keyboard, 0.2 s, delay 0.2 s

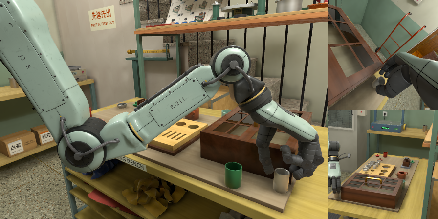R 249 282 437, 0 100 0, 97 0 -24, 35, tips 20 29 149, 31 82 150, 8 83 150, -13 48 80. Base. Camera 351, -2 29 96, 100 5 0

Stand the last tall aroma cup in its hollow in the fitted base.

> f1 x25 thumb 0 3 0 index 0 -2 0 middle 0 -3 0
